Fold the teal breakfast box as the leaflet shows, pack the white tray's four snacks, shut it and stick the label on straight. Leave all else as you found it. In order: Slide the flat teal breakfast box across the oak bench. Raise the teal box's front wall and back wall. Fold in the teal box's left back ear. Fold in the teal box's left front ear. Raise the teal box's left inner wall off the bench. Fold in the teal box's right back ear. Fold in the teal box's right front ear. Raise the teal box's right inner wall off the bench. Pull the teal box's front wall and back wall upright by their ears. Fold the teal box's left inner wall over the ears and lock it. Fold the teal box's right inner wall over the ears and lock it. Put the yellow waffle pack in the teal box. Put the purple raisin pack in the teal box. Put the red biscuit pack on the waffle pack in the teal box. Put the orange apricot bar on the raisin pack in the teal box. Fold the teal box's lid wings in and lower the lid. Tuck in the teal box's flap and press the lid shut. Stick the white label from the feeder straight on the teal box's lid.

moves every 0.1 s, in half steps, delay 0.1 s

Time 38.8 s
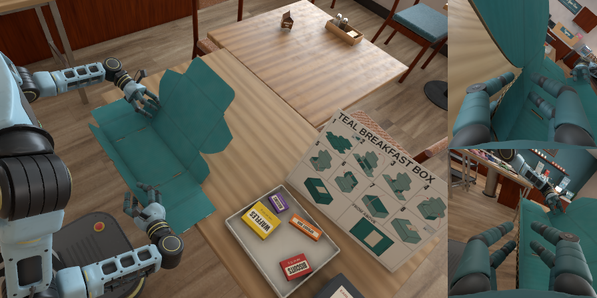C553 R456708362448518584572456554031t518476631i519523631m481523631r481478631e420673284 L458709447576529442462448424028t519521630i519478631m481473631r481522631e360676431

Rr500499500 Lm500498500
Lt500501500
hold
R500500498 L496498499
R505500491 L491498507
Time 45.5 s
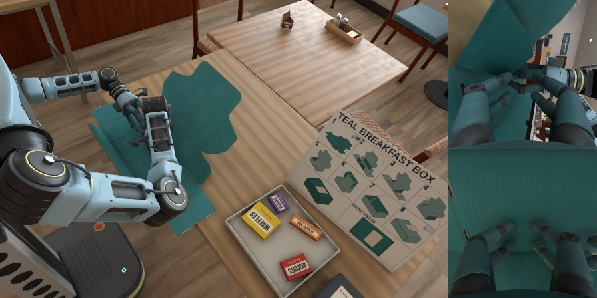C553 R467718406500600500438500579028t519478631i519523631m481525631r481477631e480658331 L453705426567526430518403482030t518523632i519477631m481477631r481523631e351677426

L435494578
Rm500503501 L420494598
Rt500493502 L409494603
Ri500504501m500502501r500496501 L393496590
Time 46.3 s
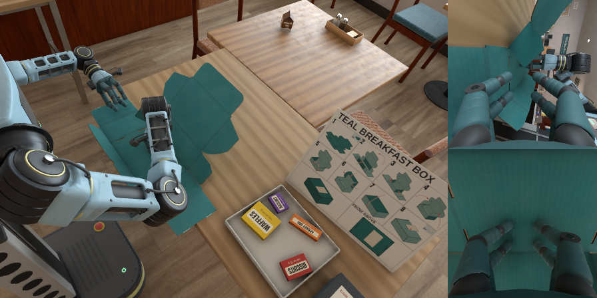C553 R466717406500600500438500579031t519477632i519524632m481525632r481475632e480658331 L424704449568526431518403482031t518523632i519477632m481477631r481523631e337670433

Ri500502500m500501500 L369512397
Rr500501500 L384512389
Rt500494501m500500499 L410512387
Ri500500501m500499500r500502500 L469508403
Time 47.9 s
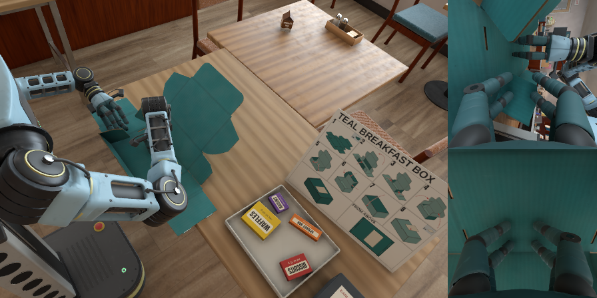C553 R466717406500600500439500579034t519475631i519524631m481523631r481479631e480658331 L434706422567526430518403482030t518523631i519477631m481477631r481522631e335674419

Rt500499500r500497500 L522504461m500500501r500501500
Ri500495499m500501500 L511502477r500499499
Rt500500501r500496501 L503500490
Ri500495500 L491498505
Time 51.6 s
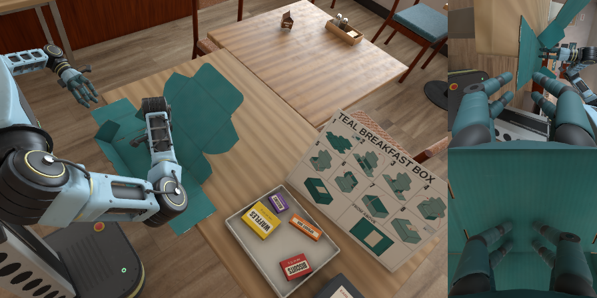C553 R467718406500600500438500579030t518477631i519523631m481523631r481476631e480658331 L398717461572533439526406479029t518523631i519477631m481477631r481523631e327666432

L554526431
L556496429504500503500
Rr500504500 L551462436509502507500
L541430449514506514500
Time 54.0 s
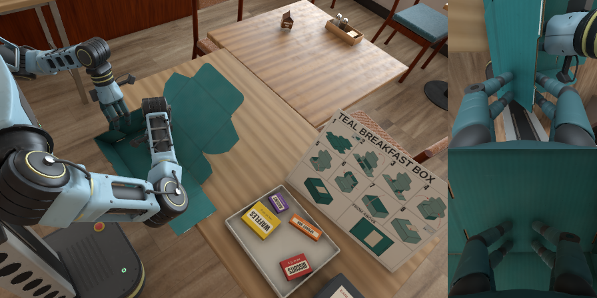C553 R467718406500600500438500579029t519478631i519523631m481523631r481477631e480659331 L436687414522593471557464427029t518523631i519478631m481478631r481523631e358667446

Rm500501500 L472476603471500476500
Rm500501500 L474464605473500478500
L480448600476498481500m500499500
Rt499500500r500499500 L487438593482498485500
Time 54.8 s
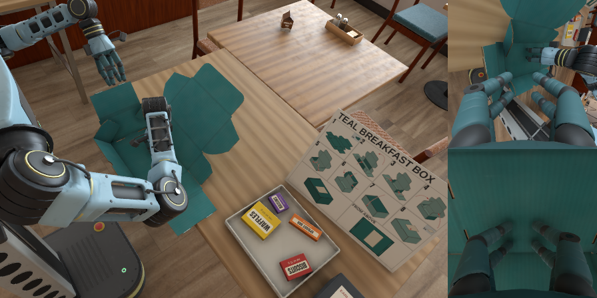C553 R467718406500600500439500579029t518477631i519523631m481523631r481476631e480658331 L430671445541576449548435441030t518523631i519477631m481477631r481523631e340658452

R501488496r500500501 L505488511502500498500
R501458496 L513498496508500499500
R501418496r500501500 L520502485514502498500
R503386490504500501500i500500499 L530506476523504497500
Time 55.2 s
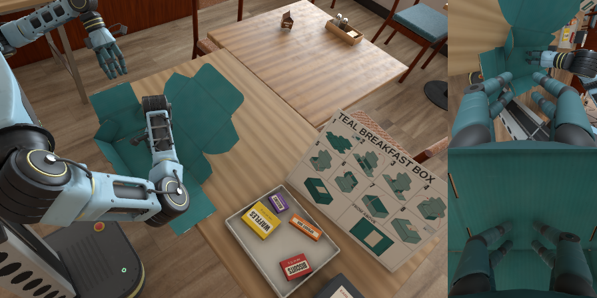C553 R467714406500600500439500579031t518477631i519524632m481523631r481476632e480658330 L431669448542576450547435440030t518523631i519477631m481477631r481523631e340657453

R511370481508502503500i500499499 L539510469531506498500
R532386460519506511500 L549512464536506499500
R558422429534510519500 L556516459541506497500
R582462402547516527500 L559518453543506496500
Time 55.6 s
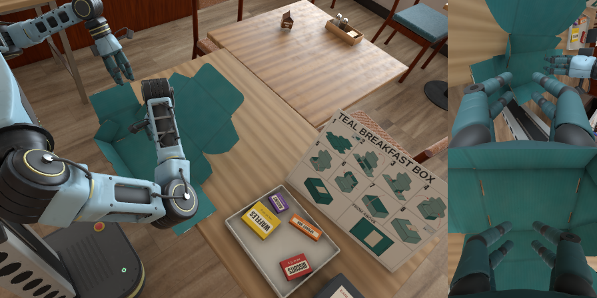C553 R469694402497600507440492580031t518477631i519523631m481523631r481477631e485654327 L438671444541583463544446428030t518523631i519477631m481477631r481523631e345657455

R593488383555518530500 L558522447543506496500
R595498380558518530500 L554526445541506495500
R593502379558518530500e466412288 L550532446539506497500
R595506384560518530500 L546536446537506497500
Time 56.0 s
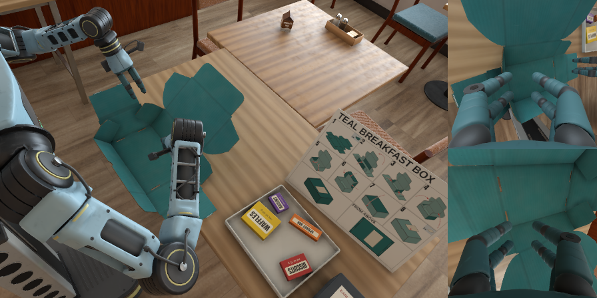C553 R484691384482590539453457577030t518477631i519523631m481523631r481477631e487650292 L448676436542589483540465415030t518523631i519477631m481477631r481523631e355658456

R600508390560520530500 L542540445535506497500
R612516418561522526500 L538542445531504496500
R622530460557522524500 L534546442529504498500
R622546509552520521500 L530546444525504497500
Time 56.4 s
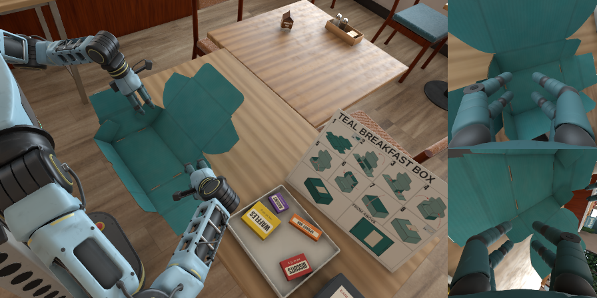C553 R501693368474567569471426560030t518477631i519523631m481523631r481477631e480634267 L455683427543590500537482409030t518523631i519477631m481477631r481523631e365662452

R610558551544516520500 L527546447525504497500
R594560577536512517500 L525540453521504497500
R583558590528510514500 L520534460518504498500
R568550582523508511500 L513524467512502498500
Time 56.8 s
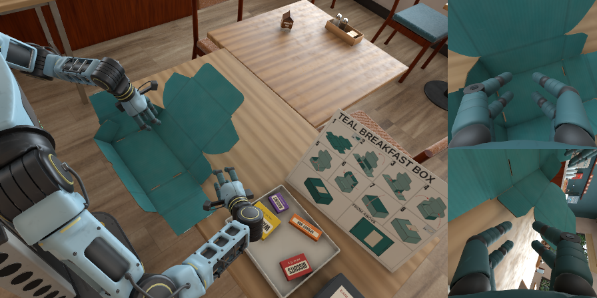C553 R521702376474544586485410541030t518477631i519523631m481523631r481477631e478652279 L461690418544589512535495406030t518523631i519477631m481477631r481523631e372666447

R548538565517506508500 L507518479508502499500
R527524542509504505500 L502510486
L499504494502500500500
R501502508500502500500
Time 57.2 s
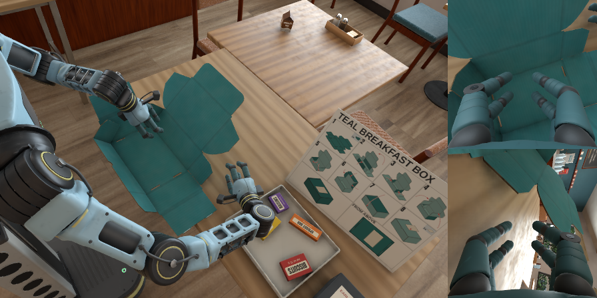C553 R530708386475533591491406532030t518477631i519523631m481523631r481477631e481659300 L463693414544588516534500406030t518523631i519477631m481477631r481523631e376667444

hold
L498500500
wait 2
R496498501
R494496501 L494498501
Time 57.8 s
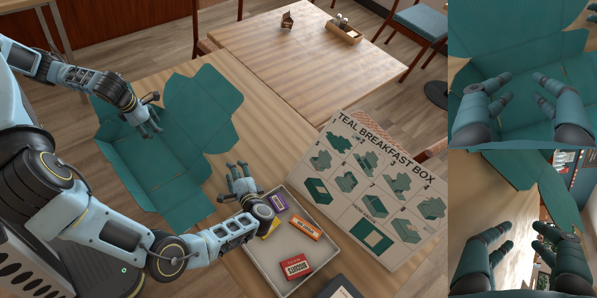C553 R530708386475534591491406532030t518477631i519523631m481523631r481477631e482660302 L463693414544588516534500406030t518523631i519477631m481477631r481523631e376667443

R494496501
hold
hold
hold
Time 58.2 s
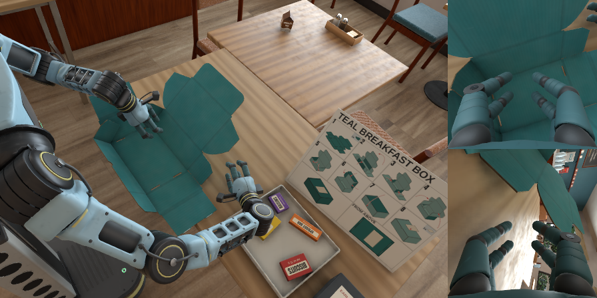C553 R529708387475534591491406532030t518477631i519523631m481523631r481477631e481660301 L462693414544588516534500406030t518523631i519477631m481477631r481523631e376667444

L498510502
L498524500
L496550499e486504500
L496570499e480506497
L496588499e476508495
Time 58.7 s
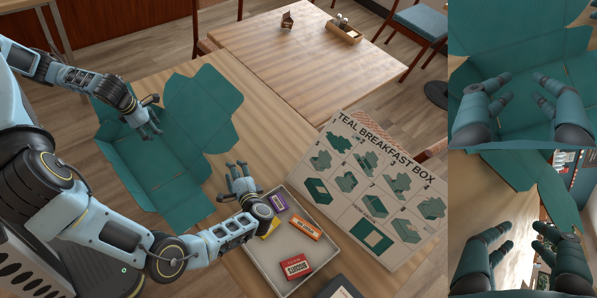C553 R529708387475534591491406532030t518477631i519523631m481523631r481477631e481660301 L462697414544588516534500406030t518523631i519477631m481477631r481523631e374668443

R496498501 L496592499
R489498509502496500500 L496578499
R479498517506492501500 L496558499
R461498531512486504500 L498536500
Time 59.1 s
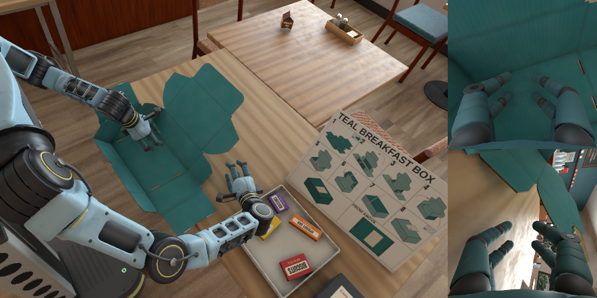C553 R529708387475533591491406532030t518477631i519523631m481523631r481477631e481660301 L462712414544588516534500406030t518523631i519477631m481477631r481523631e371669442

R445500537514482504500 L498520500
R427500514512480504500e487512494 L498514502
R416500482506482503500e477512448
R409496459502484502500e469510417 Lr500500501
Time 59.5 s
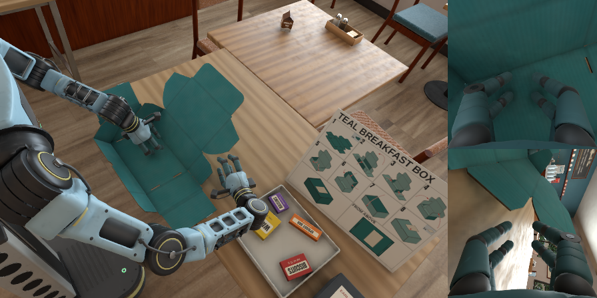C553 R521708392466527590490404525030t518477631i519523631m481523631r481477631e480662305 L462715414544588516534500406030t518523631i519477631m481477630r481523630e370670441

R405492453500486500500e465504413 Lm500500501
R402486460500484500500e468498421
R401480470500482500500e475492432
R398478490502482502500e479492449
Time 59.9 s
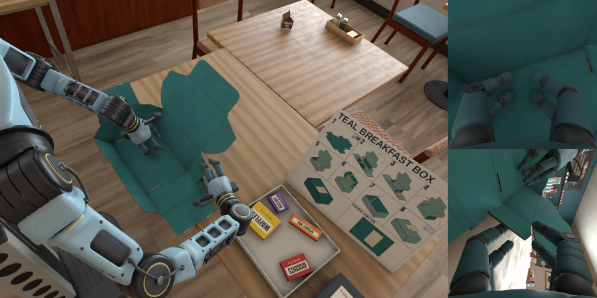C553 R503706384458526587488404523031t518476631i519523631m481523631r481477631e473662288 L462715414544588516534500406030t518523631i519477631m481476630r481523630e370670441

R400478511502484502500t500501499 Lr500500501
R411482534502488502500 Lm500501502r500500502
R423488550t501502499
R439498560i500498500
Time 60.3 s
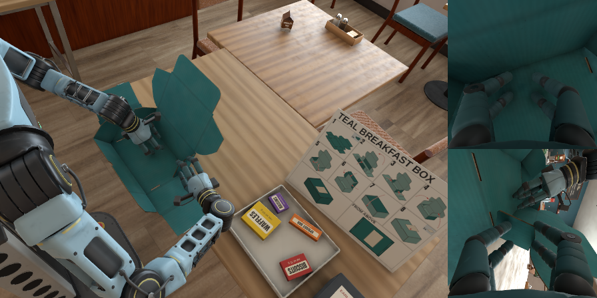C553 R487703386450526583487403522032t518476631i519524631m481523631r481477631e471662284 L462715414544588516534500406030t518523631i519477631m481476631r481523631e370670441

R451504560 L498514502
R467504550500500500500 Lr500501501
R479504535t500500501
R489502519
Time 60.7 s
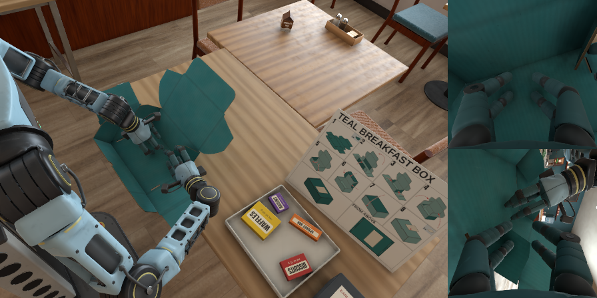C553 R479703394450525583487403522030t519477630i519523631m481523631r481477631e469665288 L462715414544588516534500406030t518523631i519477631m481477632r481523631e370670441

R497502508
R510500489 Lm500501500
R522498471
R544496441e510478469
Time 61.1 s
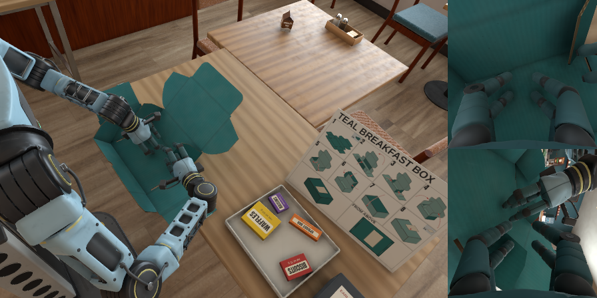C553 R478704396450525583487403522030t519477631i519523631m481523631r481477631e469665289 L462715414544588516534500406030t518523631i519477631m481477631r481523631e370670441

R564496414e514470459
R581494394
R581494382
R556498370
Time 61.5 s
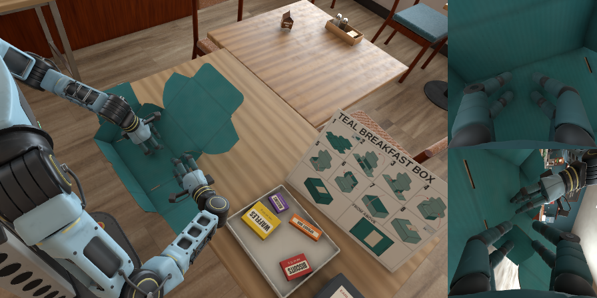C553 R488703384450526583487403522030t519477631i519523631m481524631r481477631e471661283 L462715414544588516534500406030t518523631i519477631m481477631r481523631e370670441

R521502364500498500500 Lm500502500
R462508366e470444409
R412512377e457432399
R376516386e443430401 Lr500502500
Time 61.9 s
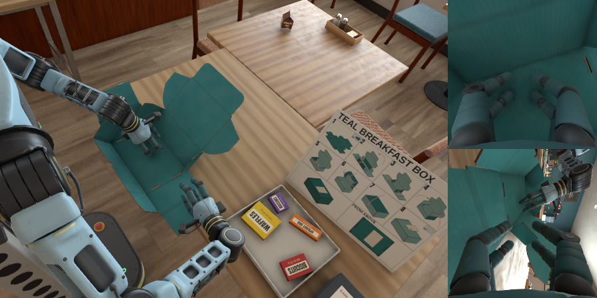C553 R493703361450526583486403522030t519477631i519523631m481524631r481477631e469654271 L462715414544588516534500406030t518523631i519477631m481476631r481523631e370670441

R363518395e429438414
R359518406
R364516429 Lm500502501r500502501
R391510485 Lm500502501
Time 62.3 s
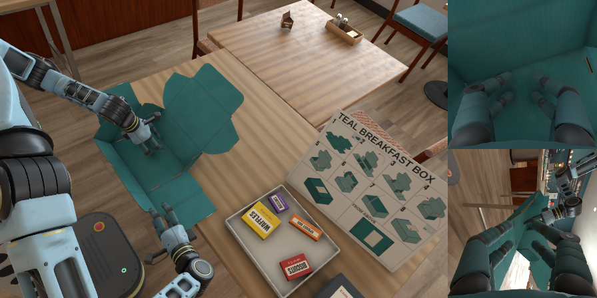C553 R472706342450526583486403522030t519477631i519523631m481524631r481477631e458643256 L462715414544588516534500406030t518523631i519477631m481477631r481523631e370670441

R428504541
R490500575e513532522
R539498582e535544539
R567494586e544548548
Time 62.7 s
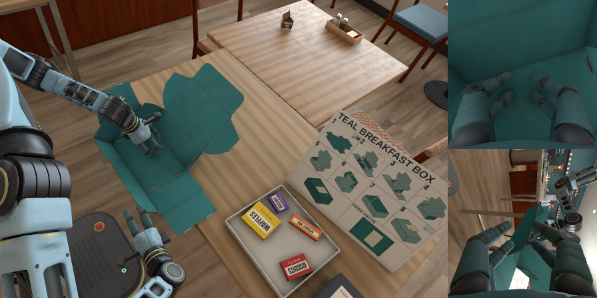C553 R458708344449526582486403522030t519477631i519523631m481524631r481477631e452643253 L462715414544588516534500406030t518523631i519477631m481477631r481523631e371670441

R570488590e541552554
R555484600e537552555
R534484608e532550559
R506488608
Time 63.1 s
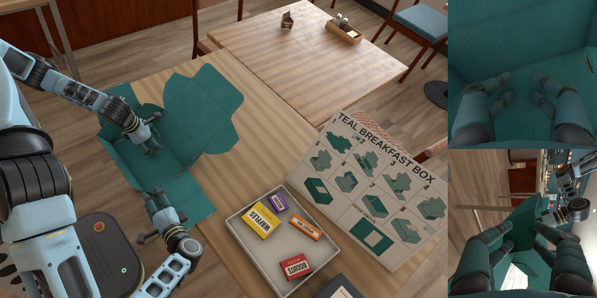C553 R469706359449525582487403521030t519477631i519523631m481524631r481477631e459651262 L462715414544588516534500406030t518523631i519477631m481477631r481523631e370670441

R476492604
R456498589 Lr500501501
R448502570 Lr500501501
R455504548i500501500 Lr500501501
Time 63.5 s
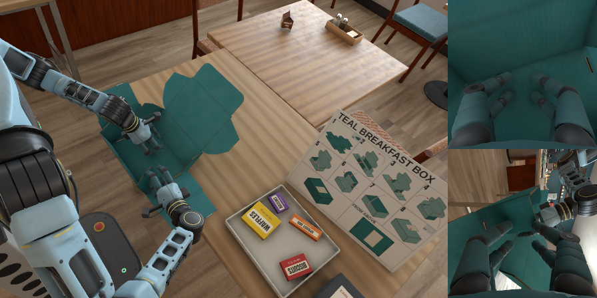C553 R468705377449525582487403521029t519477631i519522631m481524631r481477631e462659271 L462715414544588516534500406030t518523631i519477631m481477631r481523631e370670441

R467504532 Lr500501501
R481502518 Lr500501501
R491502507t499499499 Lr500501501
R503500490 Lr500501502
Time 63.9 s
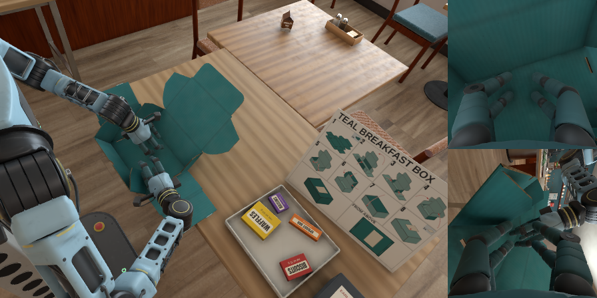C553 R461705383449526582486403522030t519477631i519523631m481524631r481477631e461662274 L462715414544588516534500406030t518523631i519477631m481477631r481523631e370670441

R516496474498502500500
R534492444496506497500e508462459
R549488420494508497500e510442443
R560486397493510495500t501500501
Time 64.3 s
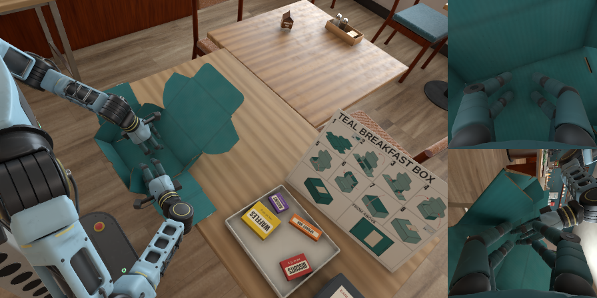C553 R465704378451527583486404523030t518477630i519523631m481524631r481477631e461657268 L462715414544588516534500406030t518523631i519477631m481477631r481523632e370670441

R568484386493510495500
R573488381493510495500 Lr500502501
R577494381494508497500
R580506384496506497500e502454474
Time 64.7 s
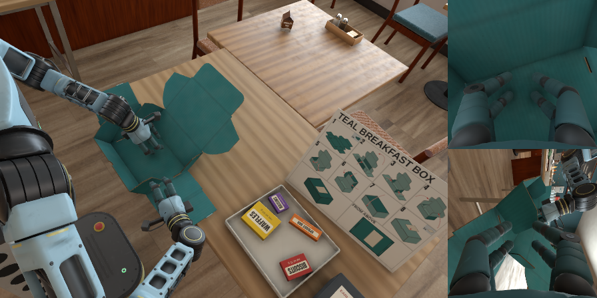C553 R476702358457532584485405529031t519477631i519523631m481524631r481477631e461644258 L462715414544588516534500406030t518523631i519477631m481477632r481523632e370670441

R584514386e506474489
R583522392e510492501 Lm500503499
R578524404
R561520425 Lr500502500
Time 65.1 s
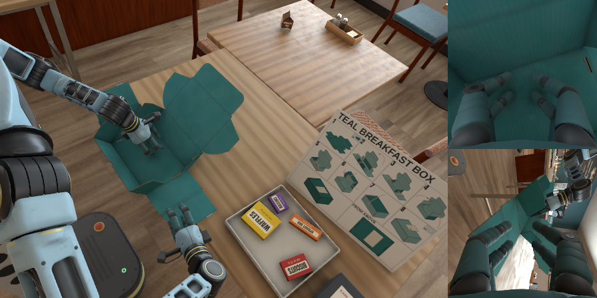C553 R489704341459534585485406530031t519477631i519523631m481524631r481477631e462641257 L462715414544588516534500406030t518523631i519477631m481477631r481523632e370670441

R541514449
R522508473498500500500 Lr500503501
Lm500503500
hold
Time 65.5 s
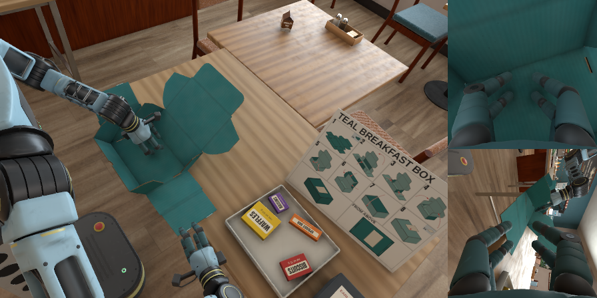C553 R497707330459534585485406530031t519477631i519523631m481524631r481477631e464643259 L462715414544588516534500406030t518523631i519477631m481477631r481523631e370670441

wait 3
R500500502
R502502502
Lm500503501
hold
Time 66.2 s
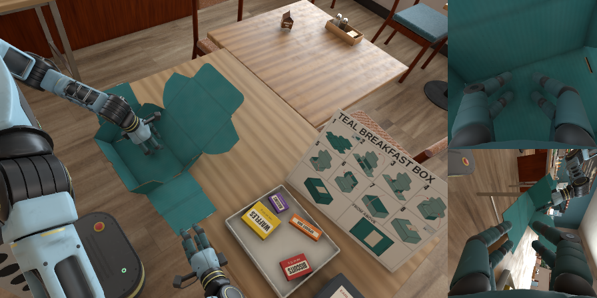C553 R498707330459534585485406530031t519477631i519523631m481524631r481477631e464643259 L462715414544588516534500406030t518523631i519477631m481477631r481523631e370670441

hold
R500510502
R498522502
R498546502
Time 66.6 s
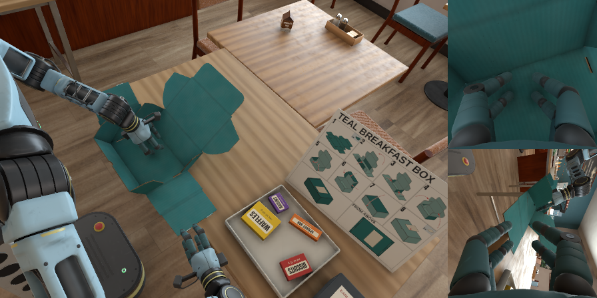C553 R498708330459534585485406530031t519477631i519523631m481524631r481477631e464644259 L462715414544588516534500406030t518523631i519477631m481477631r481523631e370670441

R495564507
R483566524
R468556542e493536525
R451534562e487520508
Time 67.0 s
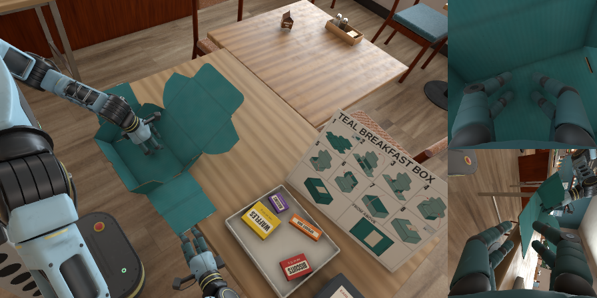C553 R496718332459533585485406530031t519477631i519523631m481524631r481477631e463651264 L462715414544588516534500406030t518523631i519477631m481477631r481523631e370670441

R444512571e486506496
R446478567492498497500
R456446557487494492500
R468414544477490489500 Lm500502500
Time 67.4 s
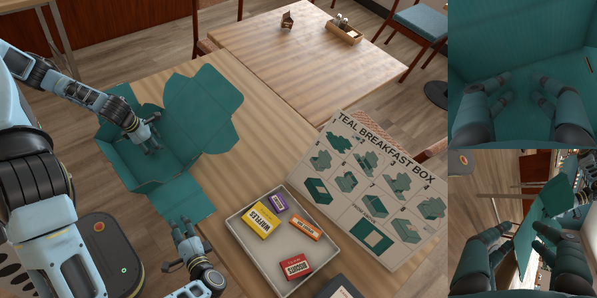C553 R488719343459536584484407532031t519477631i519523631m481524631r481477631e461653264 L462715414544588516534500406030t518523631i519477631m481477631r481523631e370670441

R473396537470488484500
R470390540465484479500
R461394551461482477500
R451408562461480477500t500502499e574384520
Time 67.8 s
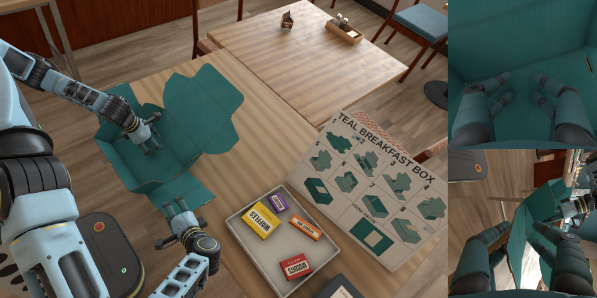C553 R483703349458555572472416547032t519476632i519523631m481524631r481477631e468635257 L462715414544588516534500406030t518523631i519477631m481477631r481523631e370670441

R442420567463480477500 Lr500502502
R438434572465484477500
R437444578463488473500
R436460588462494471500
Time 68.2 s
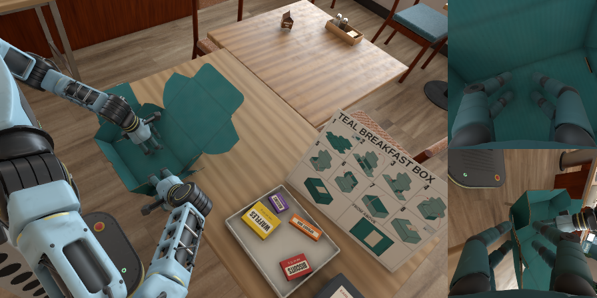C553 R472689361461577550453436561030t519477631i519523631m481524631r481476631e476630261 L462715414544588516534500406030t518523631i519477631m481477631r481523631e370670441

R437474594462498469500
R439486593466500471500 Lm500503500
R444498583469500474500 Lr500503501
R457502563477500479500r500502499
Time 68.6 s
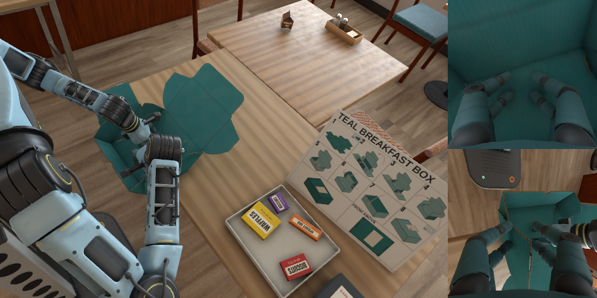C553 R462687374473590534444457571030t519477631i519523631m481524631r481476631e479650278 L462715414544588516534500406030t518523631i519477631m481476631r481522631e370670441

R470504544484500486500t499500500 Lm500503500r500503501
R481502524491500491500
R490502511r500502500
R506500499504500503500t500501501r500503500
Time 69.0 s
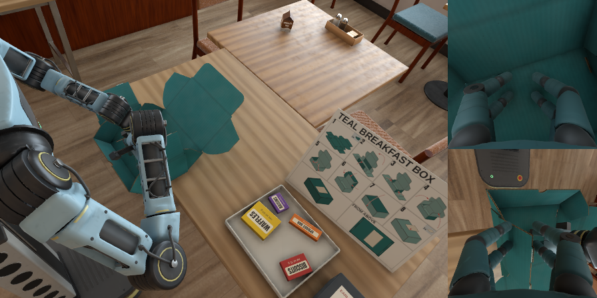C553 R457687381481595524441469575031t518476631i519523631m481524631r481476631e481658296 L462715414544588516534500406030t518523631i519477631m481477631r481523631e370670441

R522496489507500507500
R548492476516500514500
R572488463524500519500
R591482456529500522500
